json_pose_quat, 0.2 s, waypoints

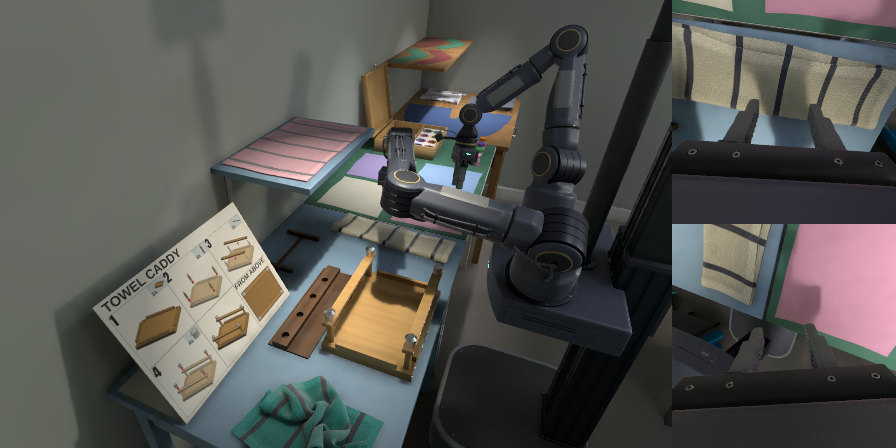R 332 -241 162, -1 27 -96, 36 -90 -26, 46. L 494 -82 124, -1 0 -100, -100 -4 1, 55. Base. Camera 188 1044 794, 35 -76 -54, -91 -42 0
{"right": {"position": [0.332, -0.241, 0.162], "rotation": [0.137, -0.973, -0.184, -0.019], "gripper": 0.046}, "left": {"position": [0.494, -0.082, 0.124], "rotation": [0.003, 0.720, -0.694, -0.001], "gripper": 0.055}, "base": [0.000, 0.000, 0.000]}

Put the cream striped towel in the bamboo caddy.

{"left": {"position": [0.492, -0.081, 0.125], "rotation": [0.000, 0.709, -0.705, -0.002]}}
